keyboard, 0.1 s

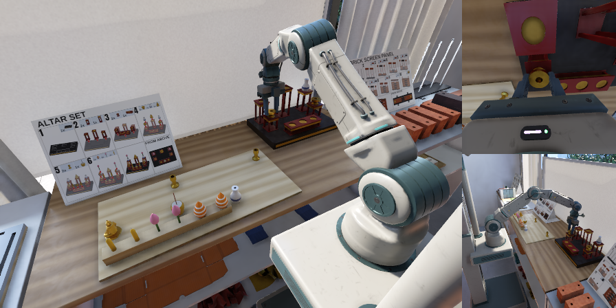R 152 465 925, 4 100 -9, 91 0 42, 39. Base. Camera 587, -4 60 80, 100 6 0

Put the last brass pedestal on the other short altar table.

> z17
